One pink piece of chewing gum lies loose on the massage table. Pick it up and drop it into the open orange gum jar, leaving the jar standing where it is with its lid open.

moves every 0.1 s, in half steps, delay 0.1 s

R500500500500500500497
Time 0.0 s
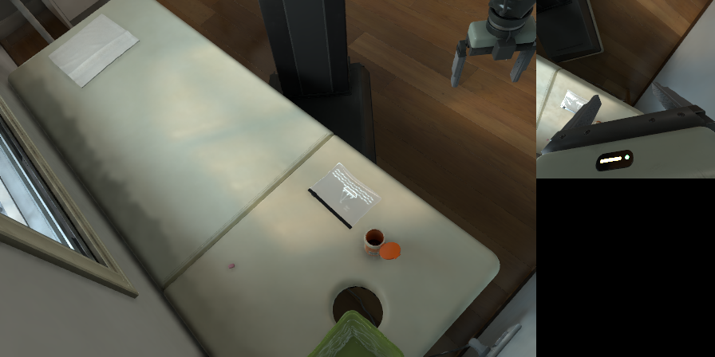C560 R583694403500600500600500495110e566627420

R483500486498498500500
R458500463492498500493
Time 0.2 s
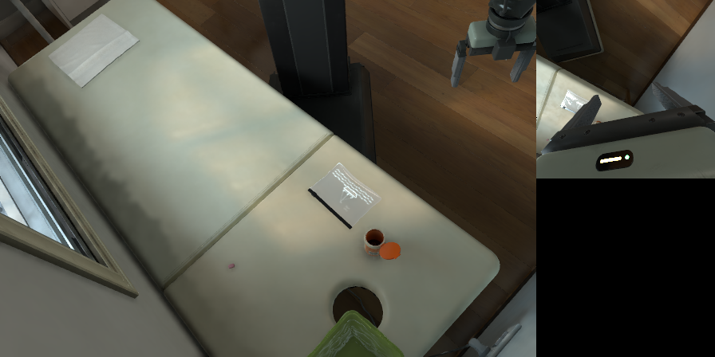C560 R583694403500600500600500495110e566627420

R436498443487496501500
R421498434485494501496
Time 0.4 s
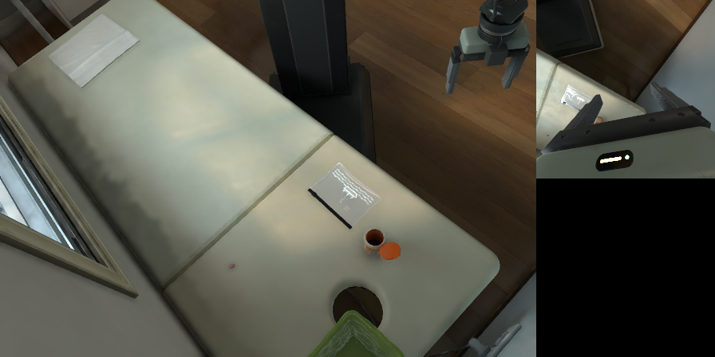C560 R577694398500600497600500496103e562627419

R416496430485494501500
R414496432483496502496
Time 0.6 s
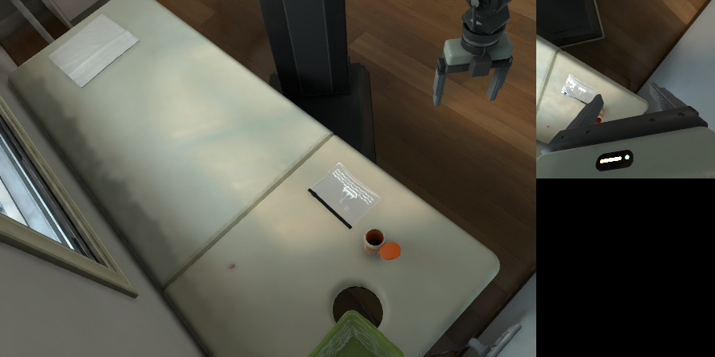C560 R568694390501600491600499499099e555627416

R412494431483496502500
R413494436484494500496
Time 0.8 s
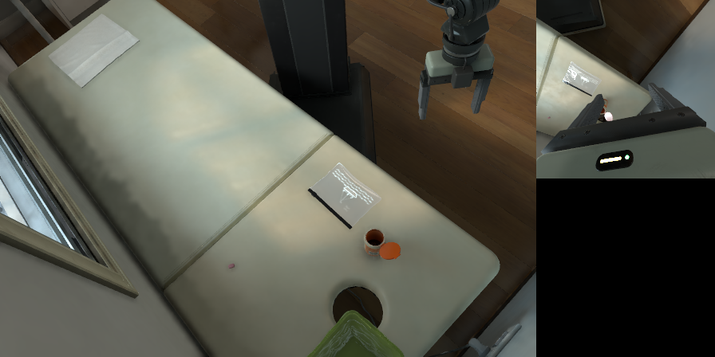C560 R558693382500599486600500500095e547627413

R412492438484494500500
R410490437483494502495
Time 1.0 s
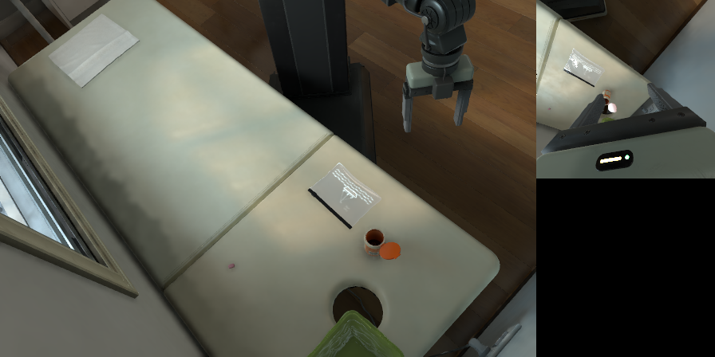C560 R549693375502598480600499503091e538627411

R410490439483494502500
R409488441484496500496
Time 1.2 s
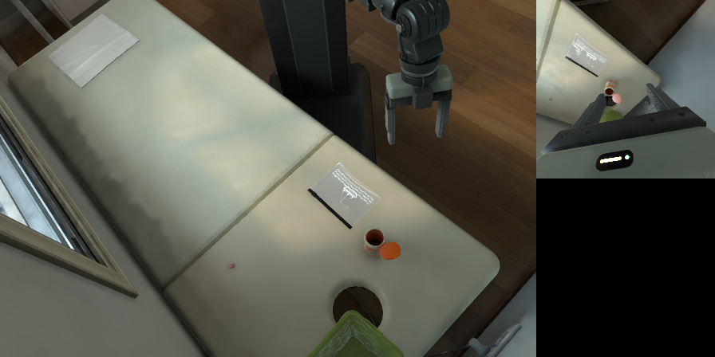C560 R539692368502597474600500505086e529627408

R405488442484496500500
R406486446484494500496
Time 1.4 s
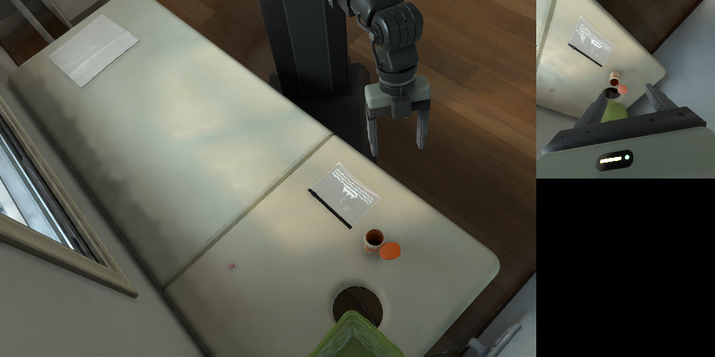C560 R529691361503595469600499507082e521627406

R407484449484494500500
R403484450484496500496
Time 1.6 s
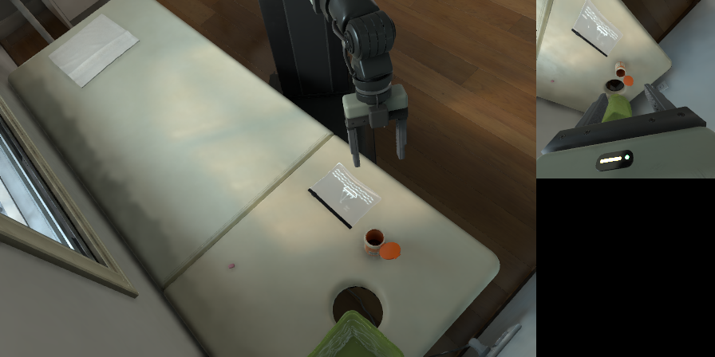C560 R518689356504593463600499510078e511627404

R403484452482496500500
R404482454482494500496
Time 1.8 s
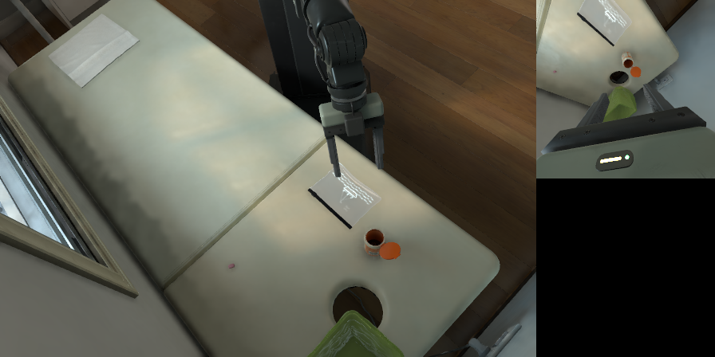C560 R508688350506591458599499512074e502627403

R402480456484494500500
R401478458484496498495
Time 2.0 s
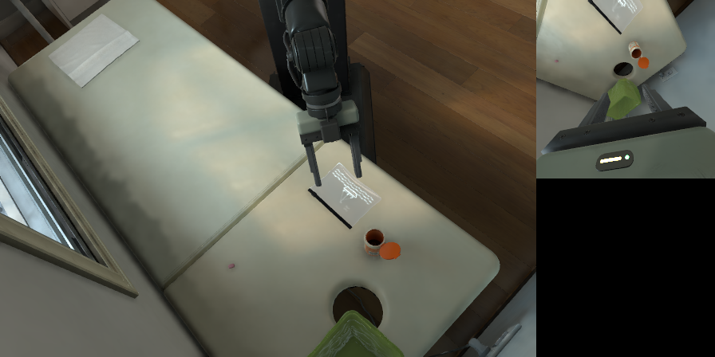C560 R497686345507587452599499514070e492627402

R402478462482496498500
R401478466482494500496
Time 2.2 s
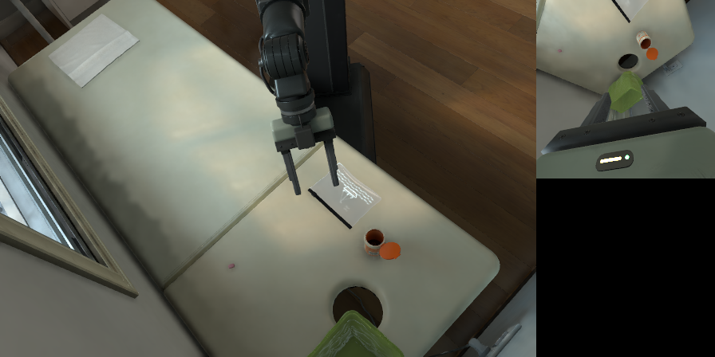C560 R486683340510584447599499516065e482627400

R401476468484494500500
R400474470484496498495
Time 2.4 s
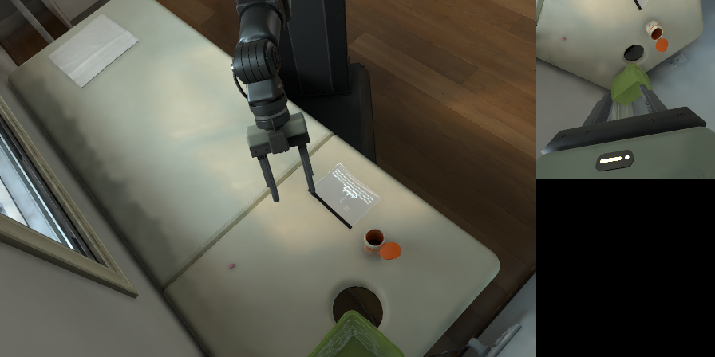C560 R475681336512581442598500519061e472627400

R402474472483496496500
R399472475482494498488
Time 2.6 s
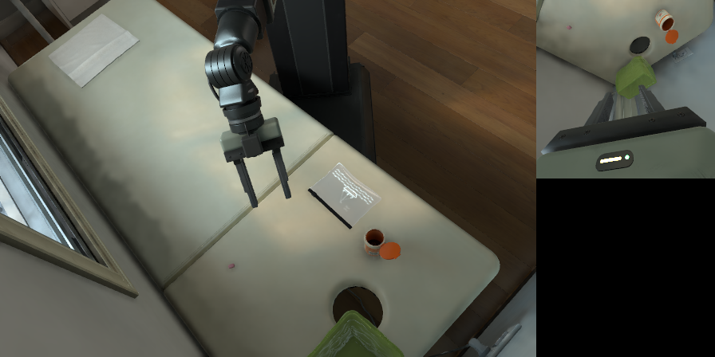C560 R464678333514577437598499521056e462627399

R400472478482494498500
R400470480483494496500
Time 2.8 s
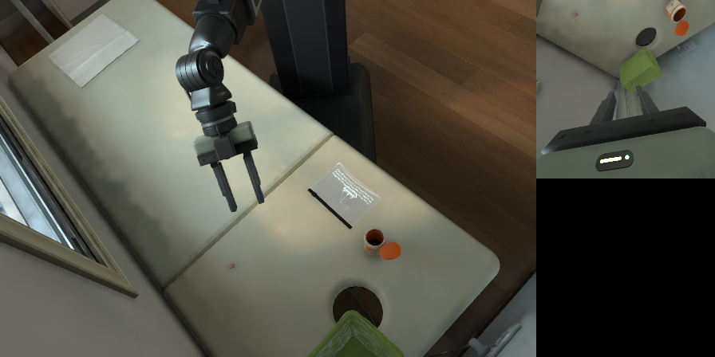C560 R456676331516573434597500523044e451627399

R401470484483496496500
R404470489483496496500
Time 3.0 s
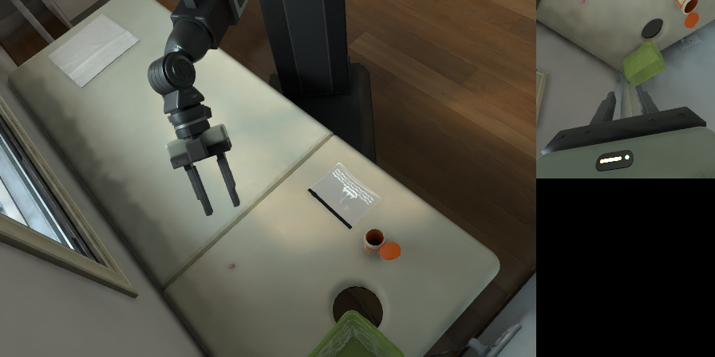C560 R442672328520567429597499526044e440627399

R412470491484494496500
R426474492486496497500
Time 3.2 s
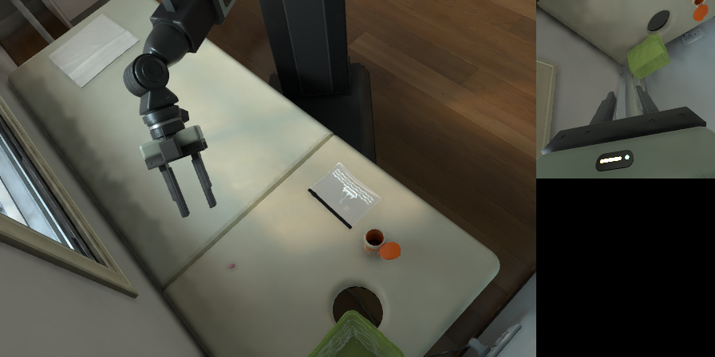C560 R431669327522563425596499528044e429627399

R450482496490498500500
R482492500
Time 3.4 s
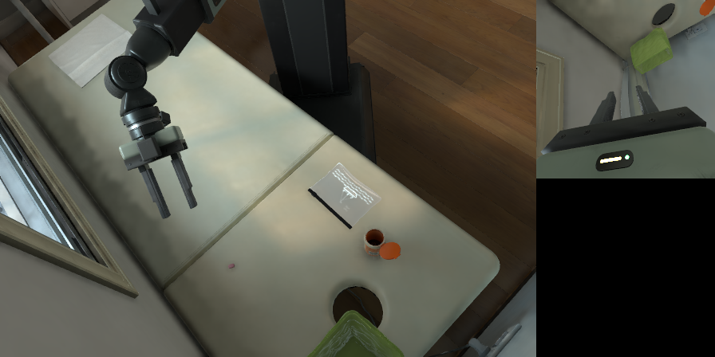C560 R425667326524559423595499530044e420627399

hold
hold
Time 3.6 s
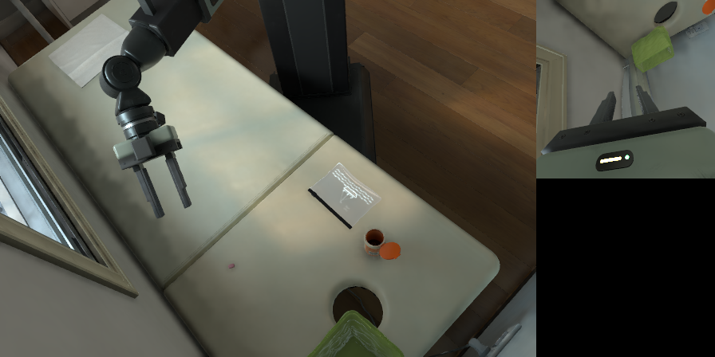C560 R423666326524558422595500530044e418627400

hold
R500502500
R500508500e500510500
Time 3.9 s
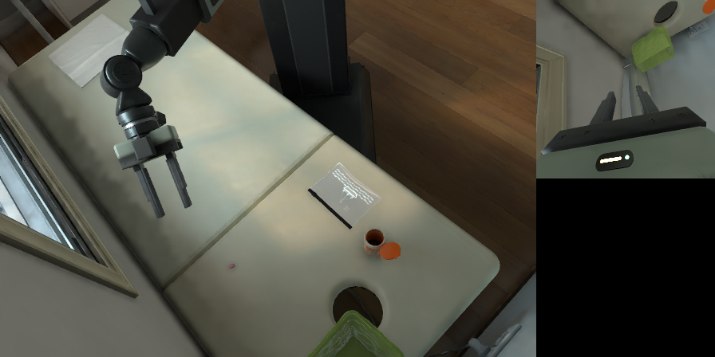C560 R423666326524558422595500530044e418627400

R500516500e500520502
R500524500e500528502
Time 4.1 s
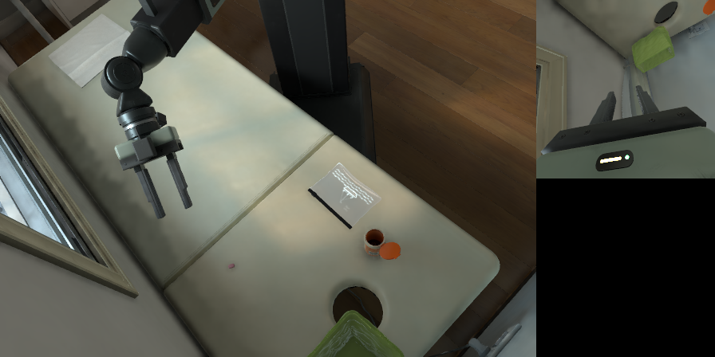C560 R423667326524558422595500530044e418628400

R500532500e500534500
R500540500e500538498
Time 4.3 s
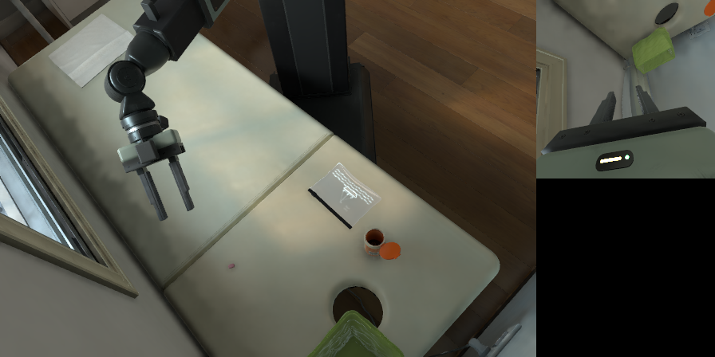C560 R423670326524558422595500530044e418630400

R500546500e500542498
R500554500e501544496
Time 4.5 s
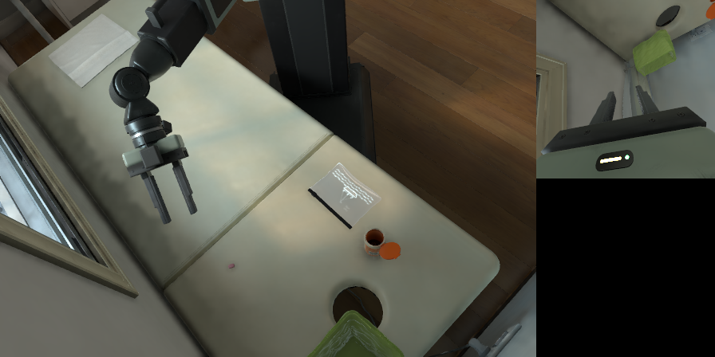C560 R423675326524558422595500530044e418635400

R500554500e501544494
R500552500e501542496
